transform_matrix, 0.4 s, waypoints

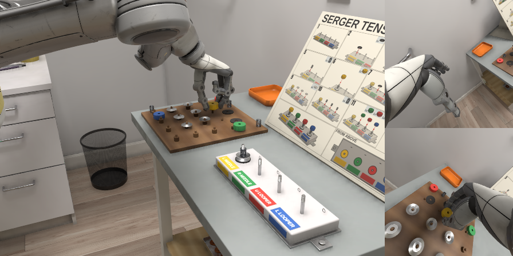R 643 7 865, 0 0 -100, 97 26 0, 22, tips 15 31 134, 25 69 135, 7 69 135, -11 44 65. L 584 339 1087, 0 0 -100, -100 0 0, 104, tips 9 10 133, 25 -112 135, 6 -113 135, -11 -113 131. Base. Camera 381 -900 1222, 20 89 -41, 97 -24 -4
right matrix: -0.262 0.965 -0.001 0.643 0.965 0.262 0.000 0.007 0.000 -0.001 -1.000 0.865; gripper: 0.022; thumb: 0.015 0.031 0.134; index: 0.025 0.069 0.135; middle: 0.007 0.069 0.135; ring: -0.011 0.044 0.065
left matrix: 0.001 -1.000 -0.003 0.584 -1.000 -0.001 -0.003 0.339 0.003 0.003 -1.000 1.087; gripper: 0.104; thumb: 0.009 0.010 0.133; index: 0.025 -0.112 0.135; middle: 0.006 -0.113 0.135; ring: -0.011 -0.113 0.131
base: 0.000 0.000 0.000

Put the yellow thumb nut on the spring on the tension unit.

right matrix: -0.574 0.819 -0.004 0.640 0.819 0.574 -0.004 -0.053 -0.001 -0.005 -1.000 0.891; gripper: 0.007; thumb: 0.016 0.040 0.131; index: 0.025 0.065 0.134; middle: 0.007 0.064 0.133; ring: -0.011 0.045 0.061
left matrix: 0.001 -1.000 -0.002 0.584 -1.000 -0.001 -0.001 0.339 0.001 0.002 -1.000 1.087
